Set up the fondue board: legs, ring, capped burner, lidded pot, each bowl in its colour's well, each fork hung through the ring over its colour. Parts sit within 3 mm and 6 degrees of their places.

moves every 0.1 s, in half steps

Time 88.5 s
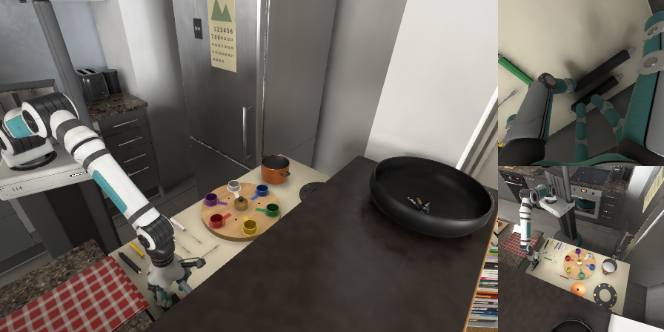C533 R445692366503600496426500433036t500474647i612463629m515521646r485521647l387463629e373569412

hold
hold
hold
R500508503t500503500m498497500r502497500
R500520503t500505500m497496500r503496500
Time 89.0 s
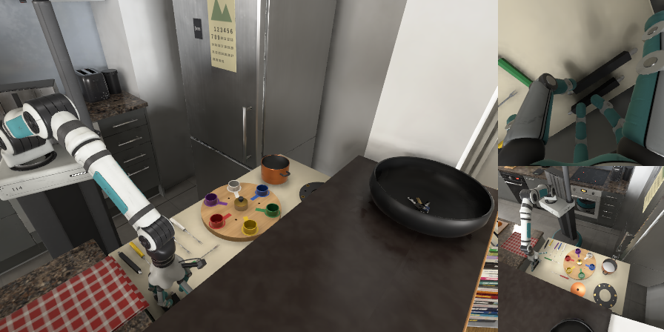C533 R445694366503600496426500433033t500475647i612463629m514520647r485520647l387463629e373570412

R500528503t500505500r503496500
R498528501499500498500t500505500m497496500r503496500
R498520501t500505500m497496500r503496500
R497510502t500505500m497496500r503496500
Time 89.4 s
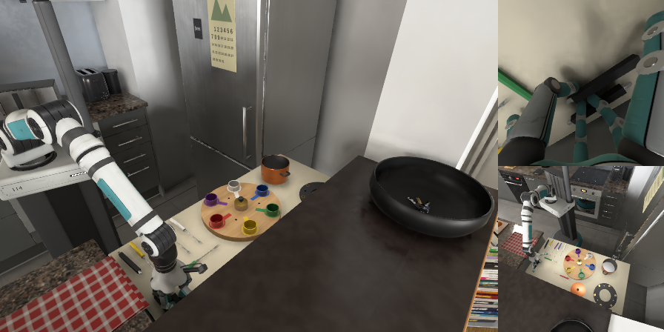C533 R446699366503600496426500433021t500482647i612463629m511515647r489515647l387463629e375574411

R497502500t500505500m497496500r503496500
Rt500505500m497496500r503496500
R498502501t500505500m497496500r503496500
Rt500501499m500499499r501499499
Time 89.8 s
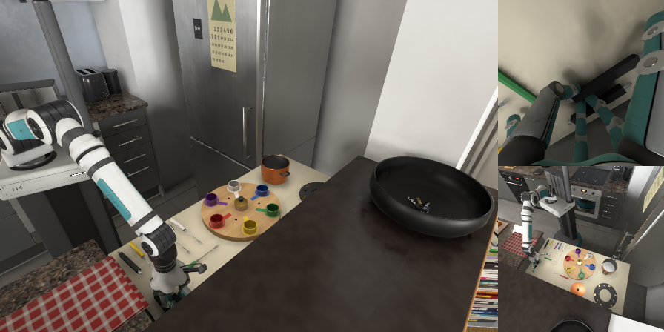C533 R446699366503600496426500433014t500486648i612463629m509512648r491512647l387463629e375574411

Rt500509494i499501502m495492495r505493495l502501502
Rt500518488i497501503m491486489r509486490l506502505
R497498500t500524484i494502505m488482486r512482487
R496490501i494502505l506502505
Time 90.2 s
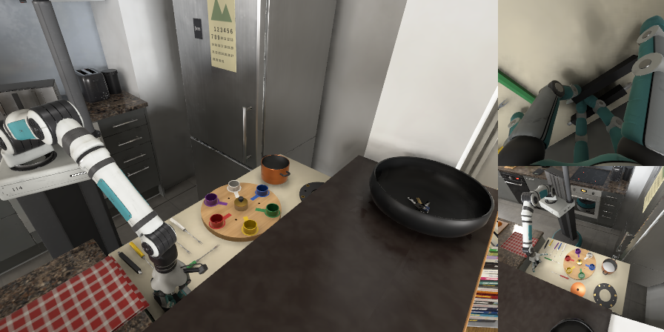C533 R446699366503600496426500433010t500487646i608465633m507511645r493511645l392465633e375574411

R496478501t500522485i494502505m490483488r510484488l506502505
R500464503502500499500i494502505l506502505
R502442513505504496500i494502504r509483488l506502504
R505420526508510491500i494502504l506502504
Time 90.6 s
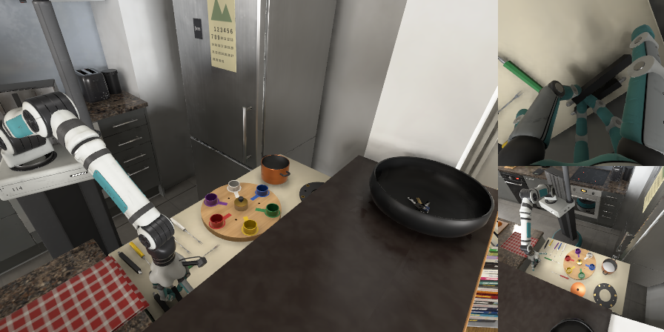C533 R447690368505600498425503434009t500487646i601467638m506511646r494511645l400467639e373569412

R510416554519518489500i494502504m491483488l506502504
R517424580532526486500i493502504r508483489l507502504
R523436595541532488500i493502504m492482488
R525446601546534488500i494502503
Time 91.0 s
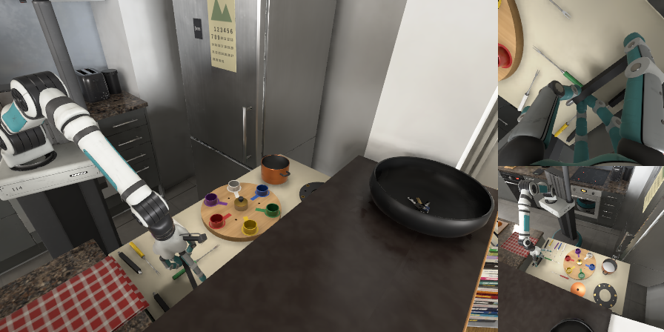C533 R451675387517596520414524455009t500487646i594469643m506511645r494511645l406469643e368558417

R526456605551532488500i494502503l504501502
R525460608553532488500
R526466610556532491500
R528468611558532494500m493482488r507483489l502501501
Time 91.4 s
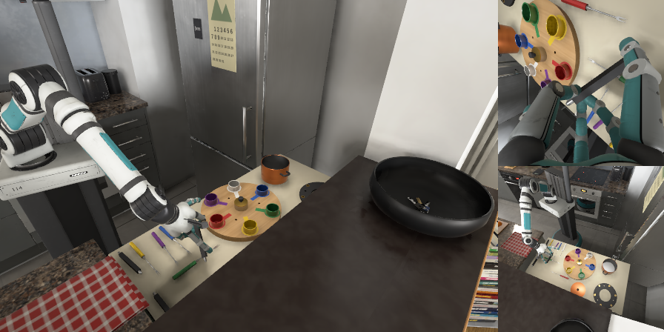C533 R458666411532580550410542491009t500487646i589471645m506511645r493511645l409470645e367554419

R528474611558530497500
R526478613558530497500
R525482615559530499500
R525484615557528500500
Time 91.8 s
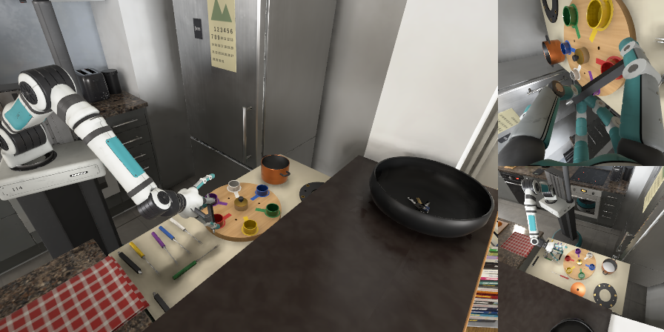C533 R465661437546553571412538529009t500487646i589471645m506511645r493511645l410471645e370555423

R527488614557526503500
R527492617555526504500m494481488r506482489
R527496617552526504500
R525500615550524503500
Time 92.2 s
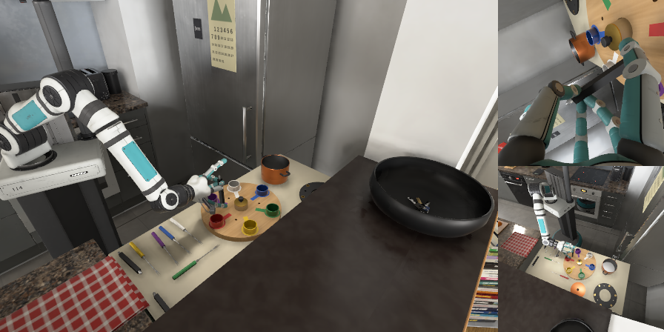C533 R472659462560525576420518557009t500487646i589471645m506511645r493511645l410471645e376560431

R522508608542522504500
R519516593535518504500
R512520563522512503500
R505520531512506503500
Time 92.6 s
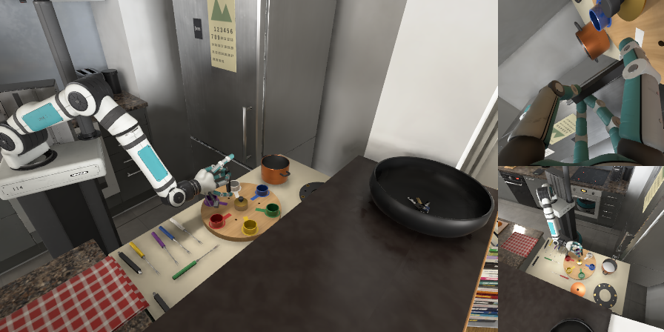C533 R477662479568511573427501568009t500487646i589471645m506511645r493511645l410471645e383567441

R498510511m495481488r505482489
hold
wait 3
R498498501t500523484i498501500r504481489
Ri491503503
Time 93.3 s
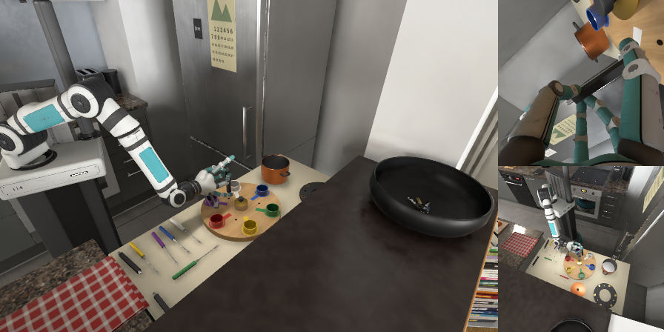C533 R477663480568510573427500568009t500487646i588471645m507510645r493510645l410471645e384569442

Ri486505505
Ri486505504
Ri486505504
Ri486504503
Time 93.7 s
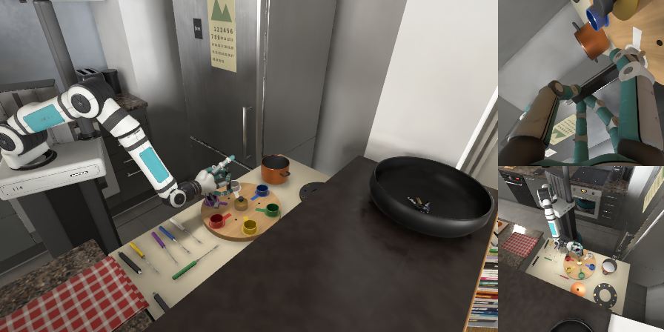C533 R477664480568510573427500568009t500487646i573477650m507510645r493510645l410471645e384569442

Ri486504502
Ri486504501
Ri486505501
hold
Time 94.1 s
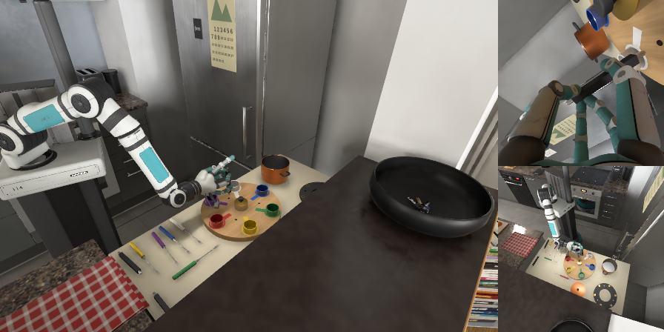C533 R477664480568510573427500568009t500487646i556482652m507510645r493510645l410471645e384569442

hold
R496502501
R496508501497500500500
R497512500
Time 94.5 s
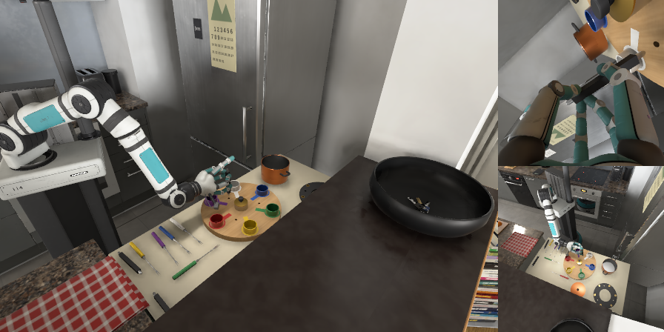C533 R477665480568510573427501568009t500487646i551484653m507510645r493510645l410471645e384569442

R497510500497500500500
R496506501
hold
hold
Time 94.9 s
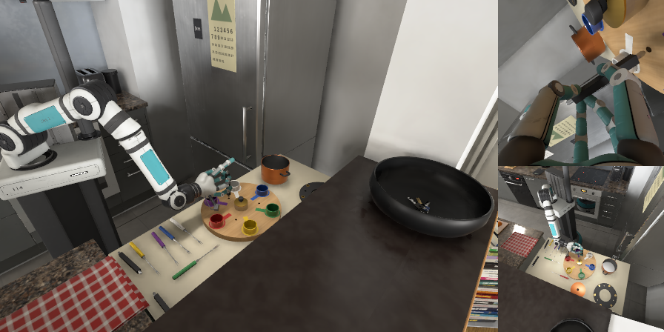C533 R477667480568511572427501568009t500487646i551484653m507510645r493510645l410471645e385570442

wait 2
R497500500
R497504500
R497508500
R497510500
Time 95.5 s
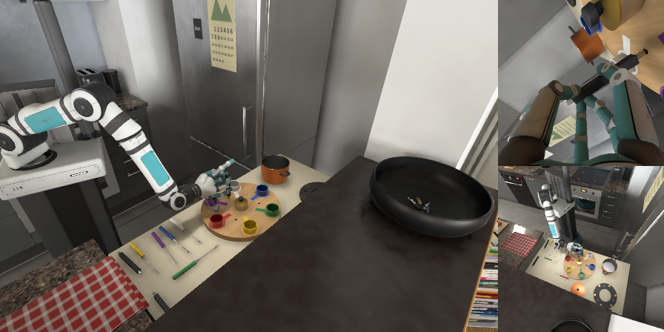C533 R477668480568511572427501568009t500487646i551484653m507510645r493510645l410471645e385572442

R497512500498502501500
R498514501
R497520502498500501500
R497520502
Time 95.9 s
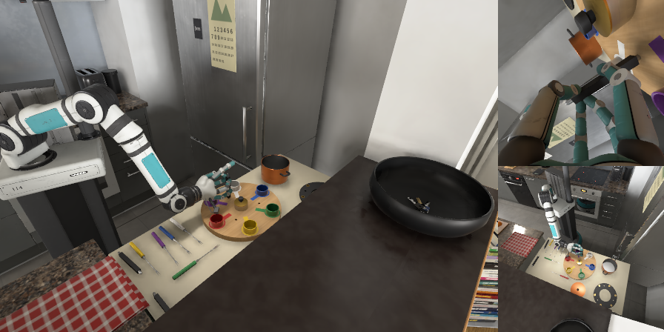C533 R477671480568512572427502569009t500487646i551484653m506510645r493510645l410471645e386574442

R497510502
R497498502
R497496502
hold
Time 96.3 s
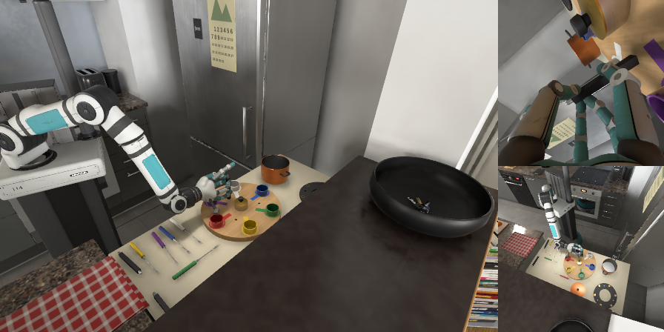C533 R477672480568512572427502569009t500487646i551484653m506510645r493510645l410471645e386574442

hold
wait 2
Rt500493498i505498498m504505500r496505500
Rt500492499
Rt500492498i505498498
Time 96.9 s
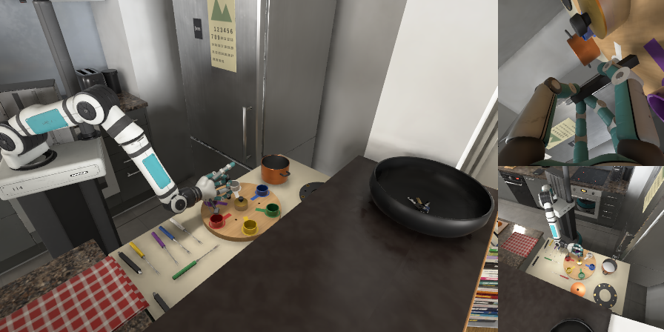C533 R477672480568513572427501569016t500482644i553483652m508512644r491512645l410471645e386574442

Rt500490500i505498498m503505500r497505500
Rt500491502i505498497m504505500r496505500
Rt500495502m505506501r495507501
R498498501t500498502i500500498m505505502
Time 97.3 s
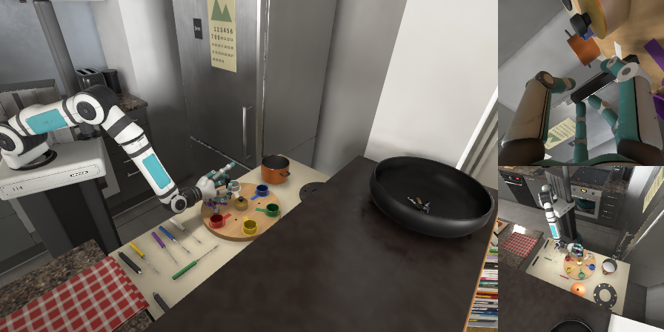C533 R477672480568513572427501569033t500472646i558481649m512518645r487518645l410471645e386574442

Ri497501498
Ri496501499r499501501
Ri497501499
hold
hold
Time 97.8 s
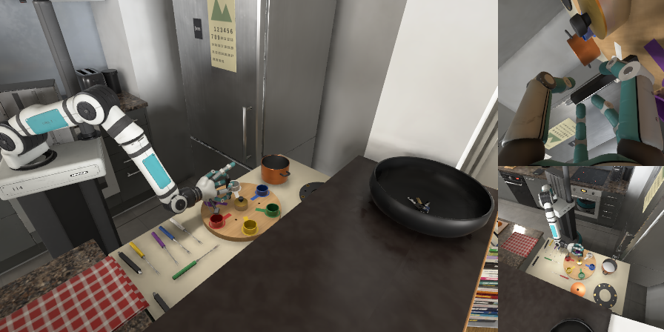C533 R477672480568513572427501569039t500471647i554482647m515521646r484522647l410471645e386574442

R497486500
R497470500
R497446500
R497428502
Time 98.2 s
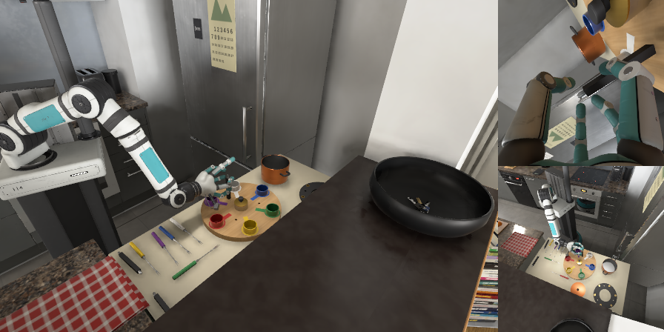C533 R477664480569513572428501569038t500471647i554482647m516521646r484521647l410471645e384569443

R497418502
R497420502
R498440501
R498462501
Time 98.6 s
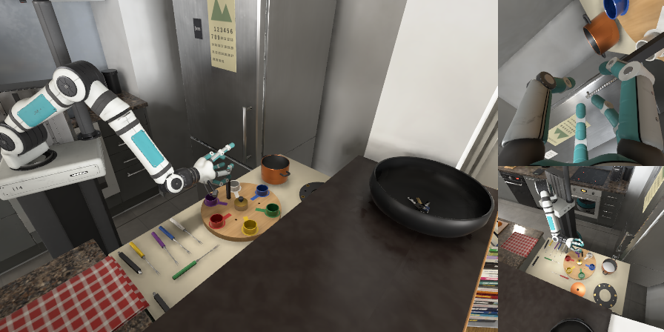C533 R477649480569513572428501569038t500471647i554482647m516521646r484521647l410471645e378557444

hold
R498494501
hold
hold
hold
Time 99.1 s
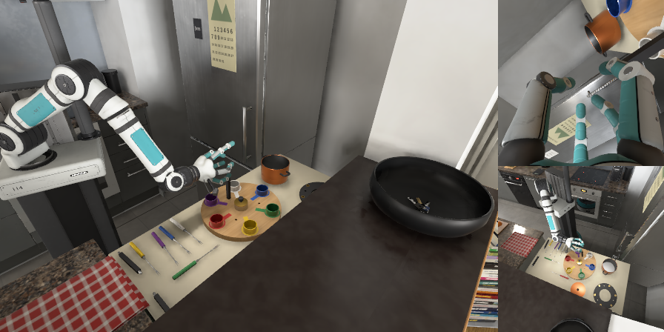C533 R477648480568513572427501569038t500471647i554482647m516521646r484521647l410471645e377556444

R493488490496498498500t500501500i549484490l477492484
R488482477490496497500t500504499i557482483m498497499r502497499l478493485
R478488449480492497500t500501500i548484481m500499500r501500500l481494486
R469498424468488497500t500502499i521493486m499499499r501498499l493498494
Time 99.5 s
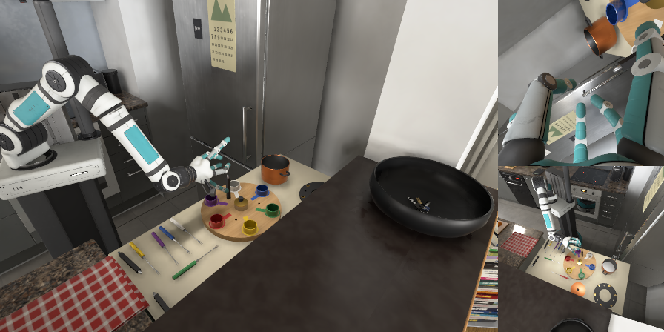C533 R474647472565520573425510565035t500474646i609464632m515520646r485520646l389464631e374553441

R462508404458482496500t500500501m501501500r500501500l497499497
R458516396453480497500
R457522395452478498500m501501501
R457524395450478500500
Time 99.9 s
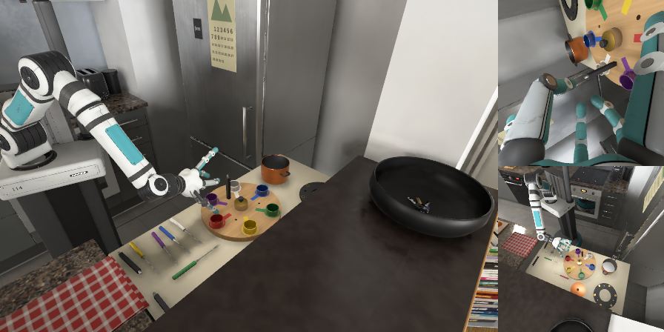C533 R465652449555544571416532545036t500474647i612463629m516521646r485521646l387463629e367548431

R458528396450476500500
R458530396450474500500
R458532396448474501500
R458532399447472502500
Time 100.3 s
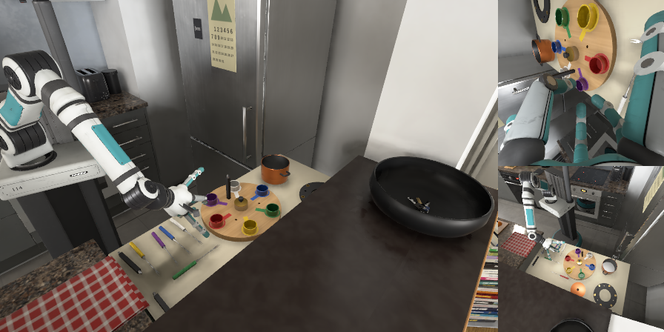C533 R455660425542570558411543513036t500474647i613463629m516521647r485521646l387463629e363546424

R458534402448470504500
R459536401449468505500
R459540401452468508500
R460542402454466509500
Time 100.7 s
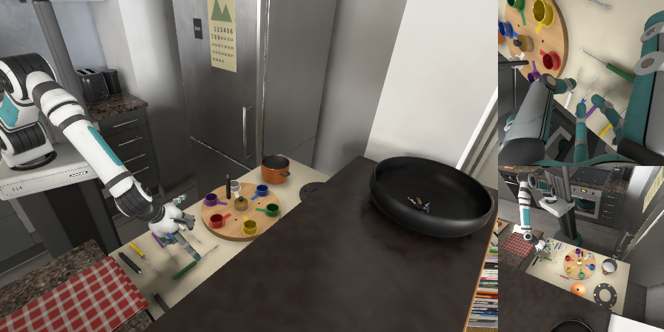C533 R446669402527589537411537475036t500474647i613463629m516521647r485521646l387463629e362547421

R460544402454466509500
R460546402456466510500
R461548407457464512500
R462552408461464514500
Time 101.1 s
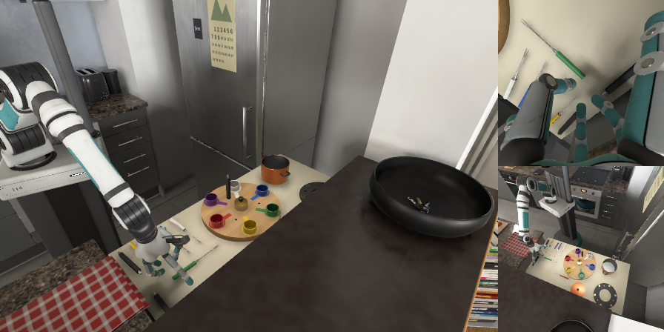C533 R437680379513599511420517443036t500474647i613463629m516521647r485521646l387463629e363552416

R465554419468466514500
R471552434474472512500
R482540459483482507500
R490528480491492504500
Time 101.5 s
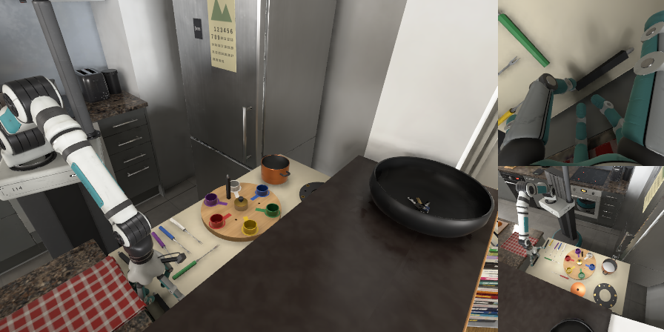C533 R432690366504600497431501428036t500474647i613463629m516521647r485521646l387463629e366559412

R494516495497496502500
R496504501
hold
Rr499500501
hold
Rm499500500
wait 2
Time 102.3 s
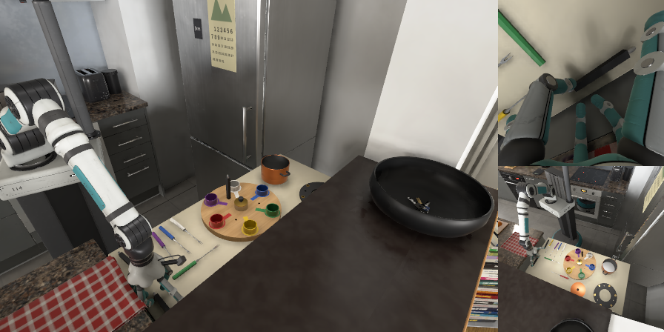C533 R431691365503600496432500427036t500474647i613463629m515521647r484521647l387463629e367560411

R501512502t500505500m498497500r503497500
R501526502t500506500m497496500r504495500
R501530502499502498500t500506500m497496500
R500528500t500506499m497496500r504495499
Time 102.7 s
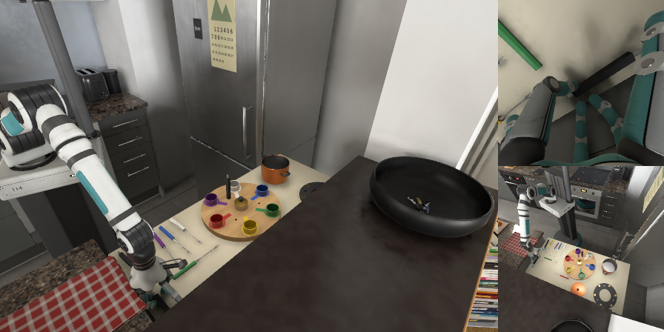C533 R432696366504600496431500428027t500479647i613463629m513518647r487517647l387463629e368564411

R498520501t500506500m497496500r504495500
R498510501t500506500m497496500r504495500
Rt500505500m497495500r503495500
Rt500500499m497495500r502497500
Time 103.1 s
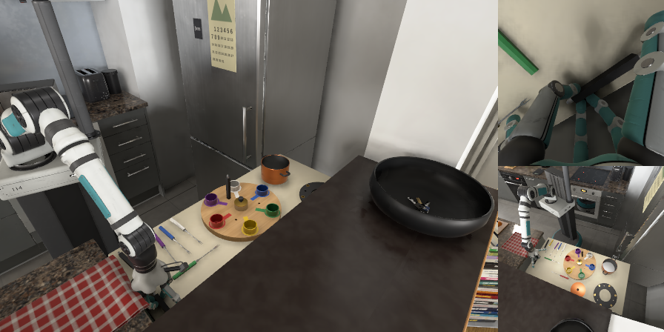C533 R432699366504600496431499428015t500485647i613463629m510513647r491513647l387463629e369565410

Rm497495499r500500499
Rt500507497i500500501m497496497r503495497l501500501
R497504502502500499500t500517491i495502504m493490492r508489492l503501503
R496502501t500525485i494502505m489484487r512483488l506502505
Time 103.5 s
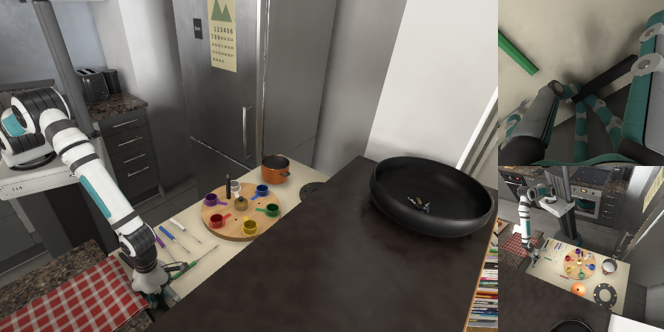C533 R433699366504600496431500428011t500486647i612463630m507511646r492511646l388464630e369566410

R494498499t500525483i492503507m488482486r513482486l506502505
R496492501i495502504l506502505
R496480501t500524484i497501502l506502505
R498464504i498501501l506502504
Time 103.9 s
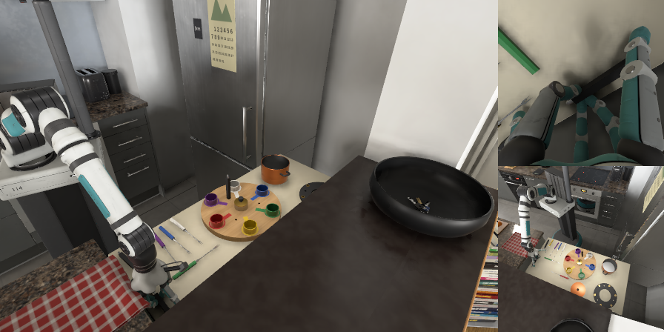C533 R432698366504600496431500428010t500487646i600468640m507511646r494511646l395466636e369565410

R506442511502504496500l506502504
R515424524506510491500l506502504
R532420546512520486500i503499498l507502504
R548426569523530483500l507502504
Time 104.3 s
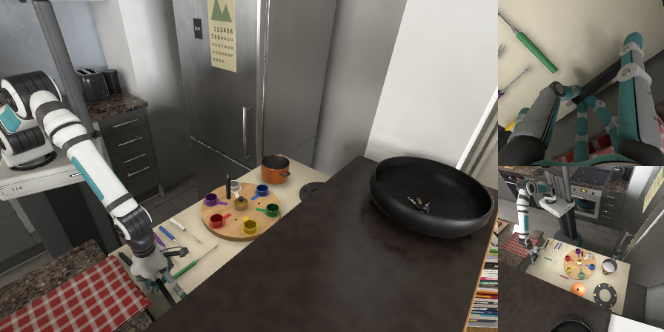C533 R436684371510600501425508434010t500488646i596469643m506512646r494511646l403468641e365555415

R558438582530536483500l507502504
R561448586535536484500l506502503
R564456590539536486500
R564462590541536488500
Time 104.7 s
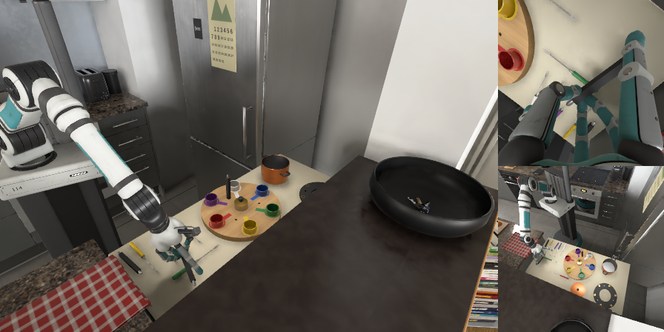C533 R451672391524595521413530461010t500488646i597469642m506512646r494511646l410471645e365551419

R565468591543534488500
R565470591544534490500
R566472593548532492500
R567476595550530493500
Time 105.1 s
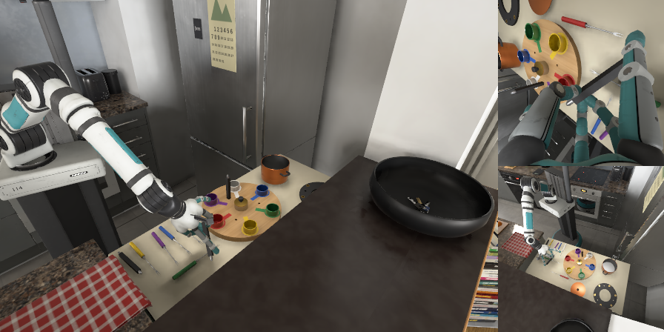C533 R466665412538582543410543497010t500488646i597469642m506512646r494511646l411471645e368554422

R566480593551530495500
R567482595551528495500
R567484595552526496500
R567488595553524498500
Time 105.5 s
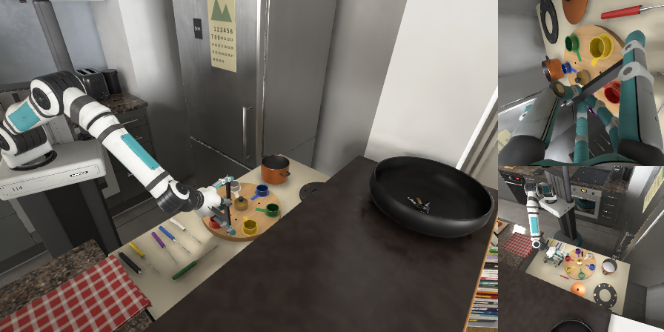C533 R482661433551561561414539532010t500488646i597469642m506512646r494511646l411471645e375561426

R568490596553524498500
R567494597553522501500
R567498597553520501500
R566504596553518498500
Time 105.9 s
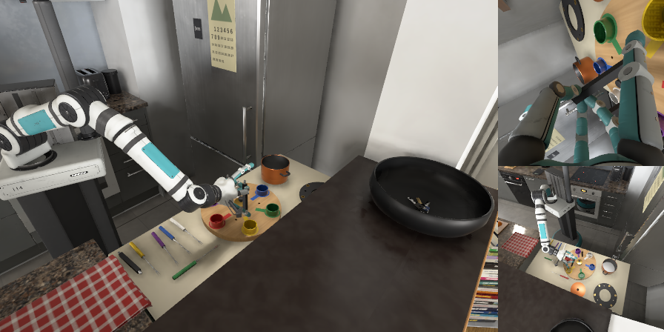C533 R498659454561534571421520558010t500488646i597469642m506512646r494511646l411471645e383572432

R561510589548514497500
R551516576540512498500
R532520551529508499500
R515520527516506498500
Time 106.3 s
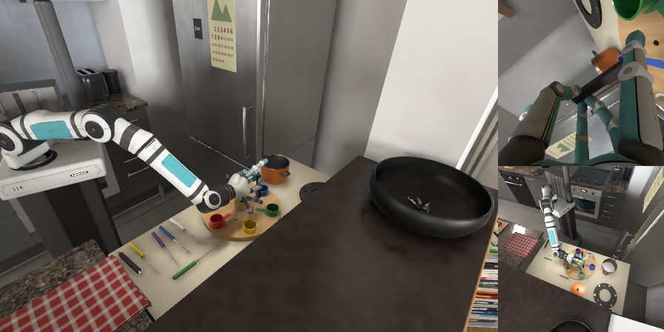C533 R510662471568512573427502568010t500488646i598469642m506512646r494512646l411471645e390588439

R504510512
hold
R497498500500500500500
hold
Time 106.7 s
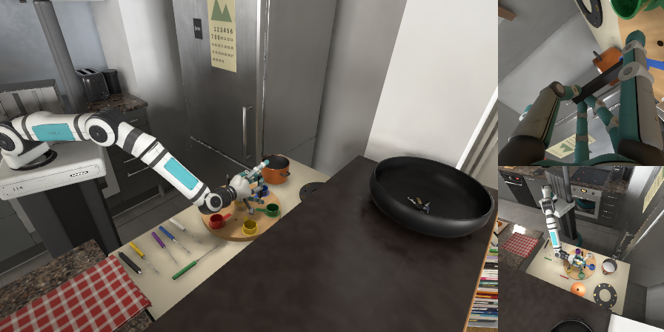C533 R511664472569510572428500569010t500488646i598469642m506511646r494512646l411471645e391591440

hold
Ri505498496
hold
Ri494502504
Ri487504507
Ri487504507
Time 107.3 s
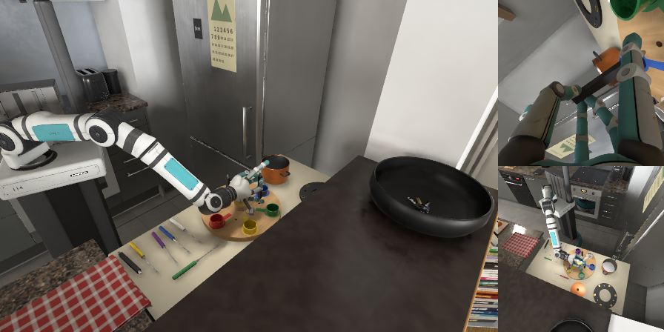C533 R511664472569510572428500569010t500488646i592470645m507511646r495512646l411471645e391591440

Ri486504506
Ri488504505
hold
hold
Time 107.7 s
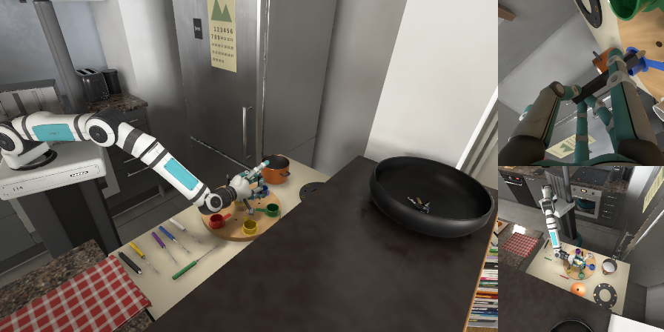C533 R511664472569510572428500569010t500488646i574476653m507511646r495512646l411471645e391591440

R496502501
R496508501501500502500
R497512500
R497510500
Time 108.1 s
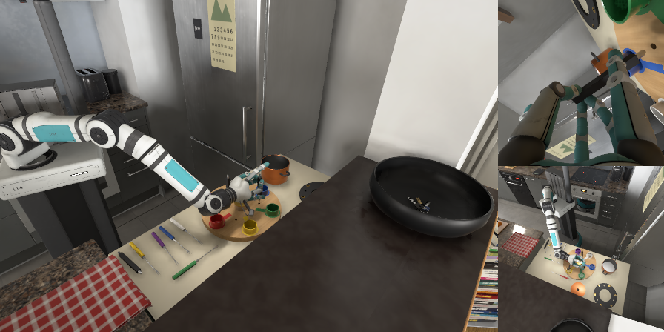C533 R511666472569510572428499569010t500488646i573476653m507511646r495512646l411471645e391593440

R496504501
hold
hold
R497496500
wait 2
